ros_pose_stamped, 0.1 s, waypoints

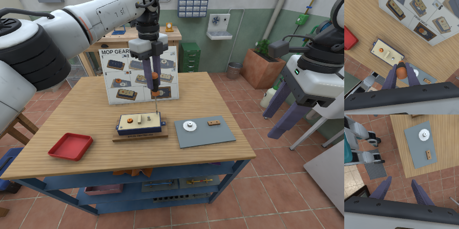R 410 -270 1090, 0 0 -100, 96 -27 0, 71. L 611 91 1087, 0 0 -100, 79 -62 0, 29. Camera 152 3 1368, 71 2 -70, 3 -100 0
right_pose: {position: {x: 0.4096, y: -0.2701, z: 1.0895}, orientation: {x: 0.798, y: 0.603, z: -0.001, w: 0.001}}
right_gripper: {position: 0.0714}
left_pose: {position: {x: 0.6109, y: 0.0914, z: 1.0871}, orientation: {x: -0.899, y: -0.437, z: -0.001, w: 0.001}}
left_gripper: {position: 0.0288}

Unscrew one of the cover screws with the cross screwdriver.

right_pose: {position: {x: 0.4097, y: -0.2693, z: 1.0897}, orientation: {x: 0.798, y: 0.603, z: -0.001, w: 0.001}}
left_pose: {position: {x: 0.6104, y: 0.0908, z: 1.0872}, orientation: {x: -0.994, y: -0.106, z: 0.000, w: 0.001}}
left_gripper: {position: 0.0002}
